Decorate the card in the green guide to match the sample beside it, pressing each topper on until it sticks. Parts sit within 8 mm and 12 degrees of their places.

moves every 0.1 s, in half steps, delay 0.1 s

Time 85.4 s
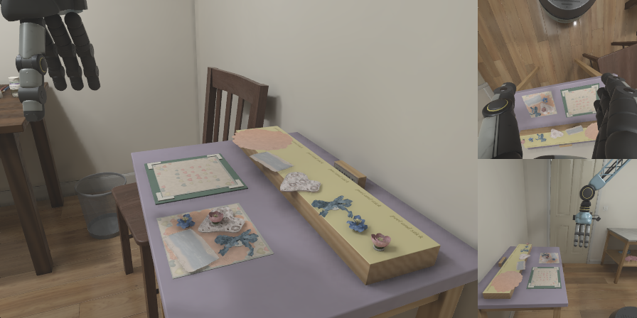C524 R429530390500600500490500599152t500408676i530590678m500590678r470590678e345382378

hold
B505500500
B516500500
B532500500
B546500500
B555500500
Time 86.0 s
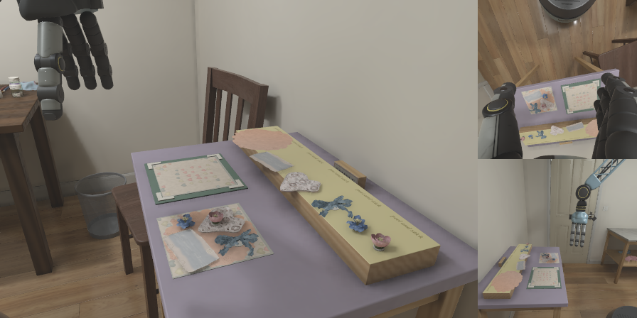C524 R441530391501600500490500599152t500408676i530590678m500590678r470590678e356382379

B558500500
B556500500
B549500500
B537500500
B522500500
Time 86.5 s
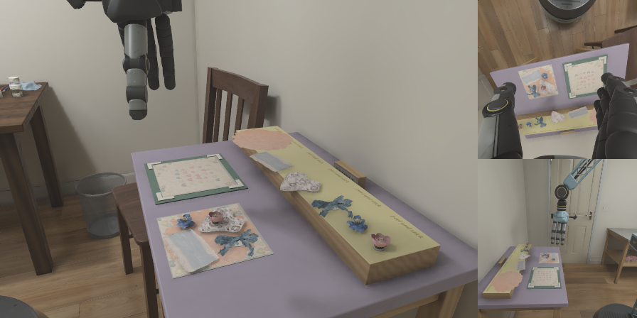C524 R468531394500600500490500599152t500408676i530590678m500590678r470590678e383382382

hold
hold
hold
hold
hold
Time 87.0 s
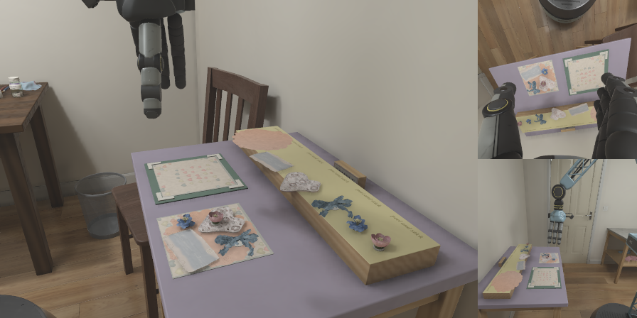C524 R469530394500600500490500599152t500408676i530590678m500590678r470590678e385382382

hold
hold
Ri500505498r500505498
Ri500516492r500516492
Ri500522488r500522488
Ri500523486r500523486
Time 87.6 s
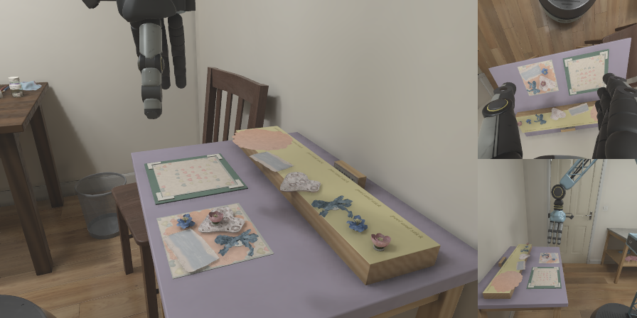C524 R469530394500600500490500599152t500408676i530599674m500590678r470599674e385382382

Ri500516489r500516489
Ri500513490r500513490
Ri500509493r500509493
hold
Rt500502500m500499500
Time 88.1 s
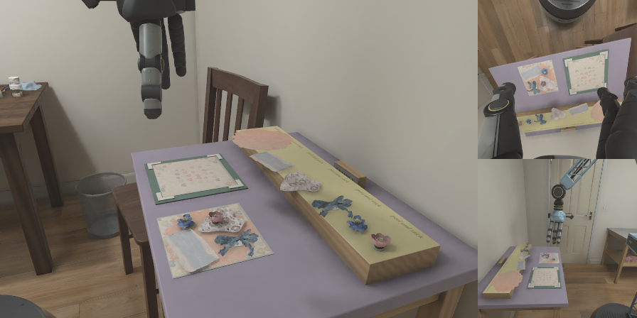C524 R469530394500600500490500599152t500407676i530625657m500590678r470625657e385382382

R501502506502504500500t500505500m500495500
R503506516504510501500t500508500m500492500
R505510526508516500500t500510500m500490500
R508514533510518500500t500510500m500490500
R507516537510518500500t500509499m500490499
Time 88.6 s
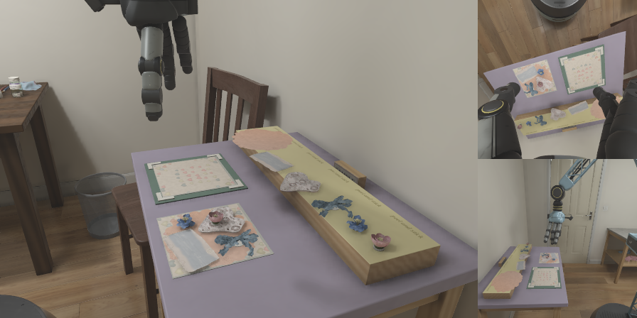C524 R470532399500600505500495600136t500419676i530625657m500578679r470625657e387383382

R510518541510520500500t500507499m500490499
R510518541510520498500t500506500m500490500
R508518539512520498500t500506500m500490500
R508518539512520498500t500507500m500489500
R508518539512520498500t500508500m500488500
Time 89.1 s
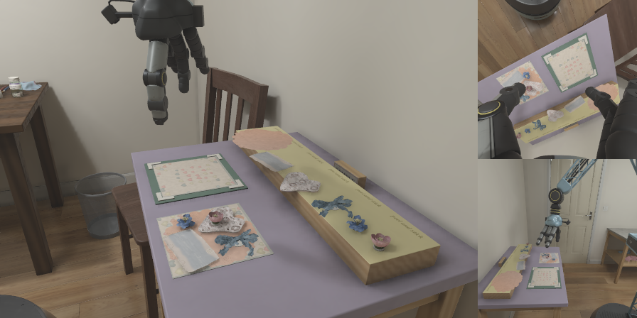C524 R473537410503599514518485597111t500428676i530625657m500562678r470625657e391386383

R510518541510520498500t500508500m500488500
R508516541509520496500t500509500m500488500
R508516541511518496500t500509500m500488500
R508518541511518496500t500509500m500488500
R510520539509520496500t500509500m500488500
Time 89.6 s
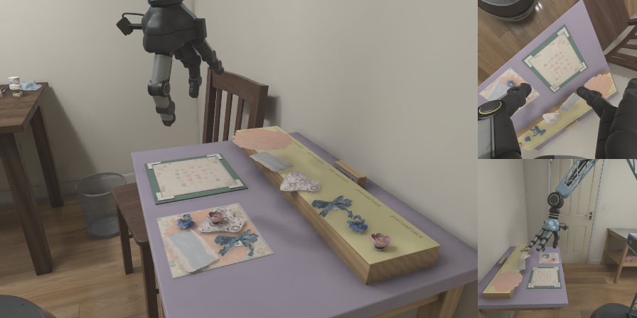C524 R475542421509597522534476591082t500440676i530625657m500545678r470625657e395388384

R508520541509520496500t500509500m500489500
R508518541509520494500t500509500m500489500
R508518539511520494500t500510500m500495500
R508518541511518494500t500511500m500495500
R508518539509518494500t500512500m500496500
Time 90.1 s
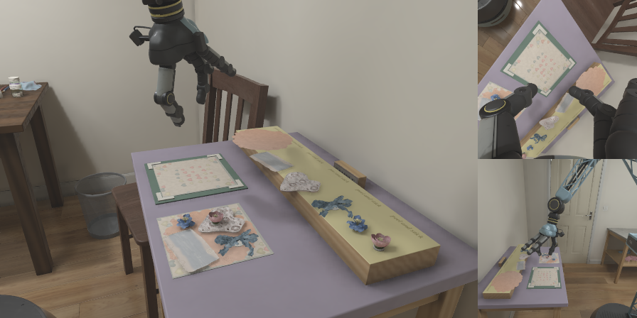C524 R478547432517594528549467581056t500453676i530625657m500532678r470625657e398391385

R510518541509520494500t500512500
R510518541509520492500t500512500
R510520541509520492500t500502499m500497499
R508520541509520492500t500504498i500497502m500493498r500497502
R508520541509520492500t500503499i500499500m500501500r500499500
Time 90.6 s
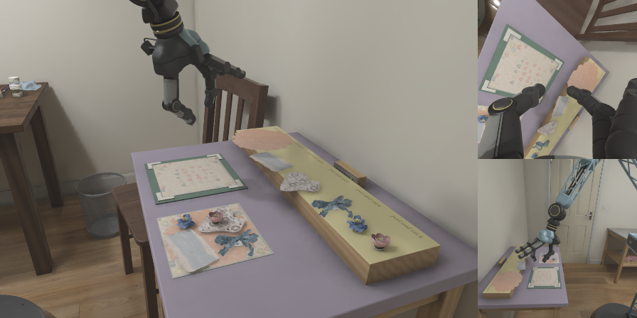C524 R480552443528591531561458568039t500464676i530624658m500526677r470624658e403394388

R510520539507518493500t500502500i500501499m500500501r500501499
R510520539507518493500t500504500i500499501m500497500r500499501
R510520541506520491500t500506499i500494505m500491497r500494505
R510520541506520491500t500501500i500501500m500502500r500501500
R510522541506520491500t500501500
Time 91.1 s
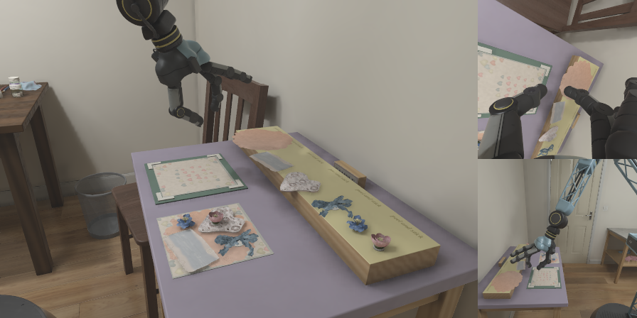C524 R483557454540587531568450553028t500470675i530620661m500521676r470620661e408399393

R510522539506520491500t500500501m500507502
R510522539506520491500t500500501
R512522540506520491500e529530523
R512524540504518489500e529532525
R513526536504518489500e528534531
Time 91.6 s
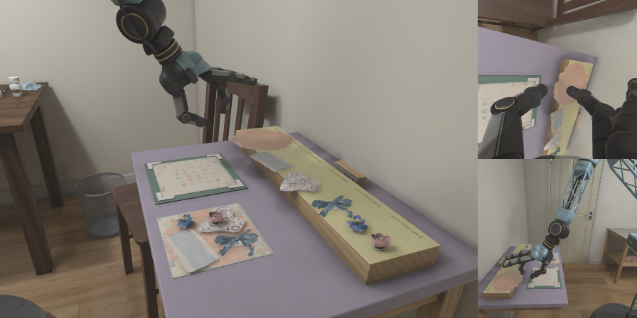C524 R487563464552581527572442537035t500469676i530624657m500528678r470624657e415406400

R513526536504520489500e529536535
R514524532504518491500e526534532
R513522524503514493500e521530526
R511518516
R510512510
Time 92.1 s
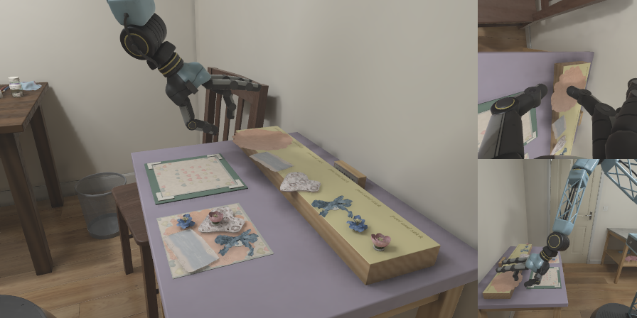C524 R490569471560577522573436526035t500469676i530624657m500528678r470624657e421414407

R507508503500500498500
hold
hold
hold
hold
R509506506
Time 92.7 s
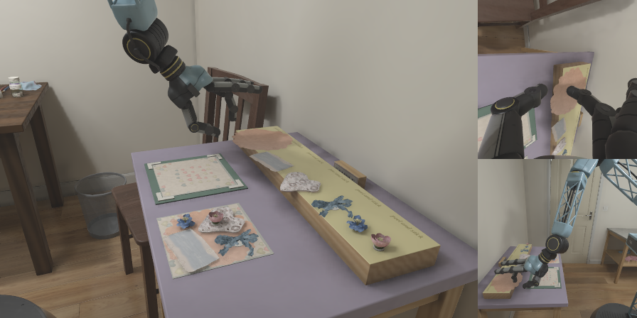C524 R491570472561577521572436526035t500469676i530624657m500528678r470624657e422415408

R518514511
R527524513
R531526512
R533526512
R533520512
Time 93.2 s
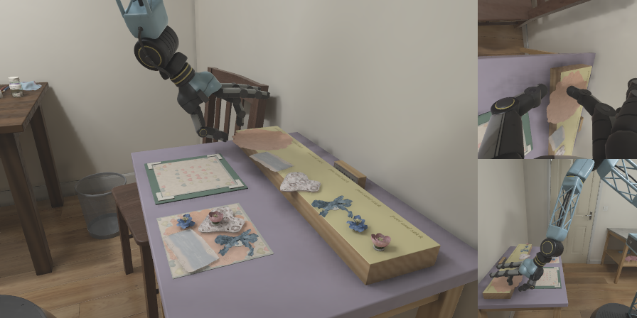C524 R498576475560577521572436526035t500469676i530624657m500528678r470624657e426422411

R528514509
R526504507500500502500t500502500m500499500
R515494503498500509500t500502499i500500501m500497499r500500501
R506484501493500516500t500505499i500495504m500493498r500495504
R502482500493500516500t500503500i500499500m500498500r500499500e461466563
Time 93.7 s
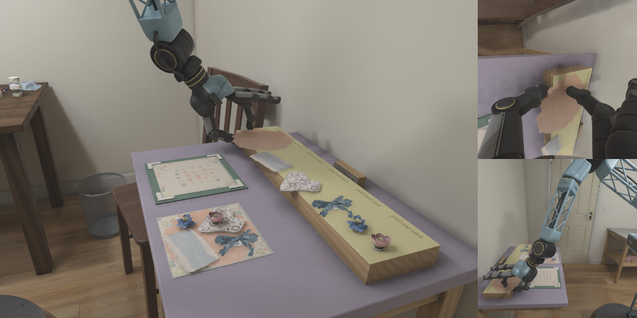C524 R503577476556581520576441527031t500471675i530624657m500525677r470624657e425421418

R500486502494500513500t500501500e468476553
R502494498496502511500t500503499i500504497m500496499r500504497e472484554
R500498498496502511500t500501501i500506495m500499501r500506495
R500494500496500511500t500502500i500505496m500497500r500505496
R502494500496500511500t500499501i500503497m500502501r500503497
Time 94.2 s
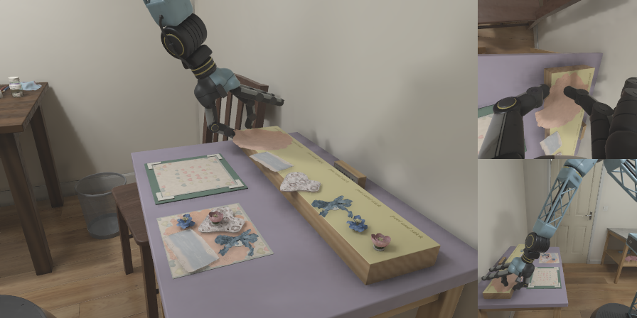C524 R503575476547587517582450529025t500474676i530623658m500523678r470623658e416417434

R502500498496500509500t500503500m500498500
R500502500496502509500t500502500i500500499m500498500r500500499e453518603
R504494499497502507500t500505499i500496504m500493498r500496504e449522604
R505486505497500505500t500502500i500501499m500499500r500501499
R505488507497500505500t500502500i500501500m500498500r500501500
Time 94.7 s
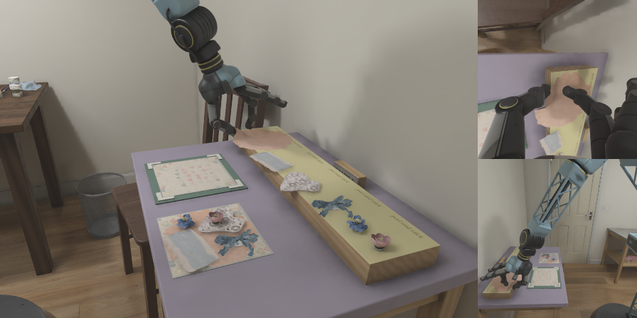C524 R504573477540590515585457530018t500477675i530623658m500518677r470623658e404420459

R504496499495500507500t500500501i500501499m500502501r500501499
R504498497496500509500
R506496501495500515500
R511498502491500526500t500503499i500499500m500496499r500499500
R515500503488500533500t500503500i500501499m500499501r500501499
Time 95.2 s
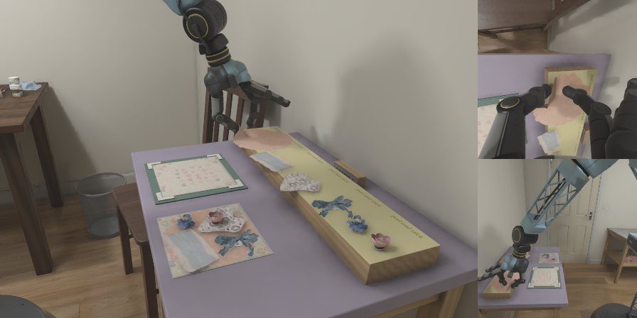C524 R505572477528595511590470532019t500477676i530624658m500519677r470624658e400428471

R515502505486500535500t500505500i500501499m500496501r500501499
R511502502489502527500t500503499i500501500m500498499r500501500
R504502499494502513500t500506498i500495504m500492497r500495504
Rt500501500i500499500m500499500r500499500
R500498498t500503499i500499500m500496499r500499500
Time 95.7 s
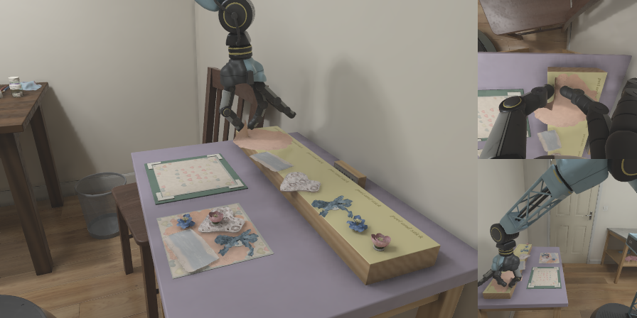C524 R507572478510599503594490533007t500483675i530619662m500513676r470619662e403439476

Rt500499501i500506495m500503502r500506495
Rt500503501m500498501
Rt500503501m500498501
Rt500504500m500496500
Rt500505500m500495500
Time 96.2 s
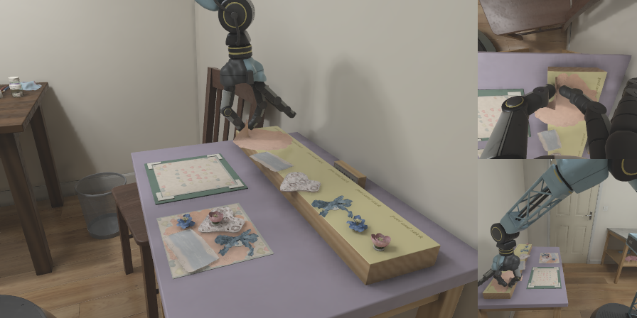C524 R507572478510599503594489533003t500486676i530624657m500512678r470624657e403439475

Rt500505500m500495500
Rt500501500m500499500
Rt500503499i500499501m500495498r500499501
R500496498t500505497i500495504m500491495r500495504
R499490496t500507497i500491508m500489495r500491508
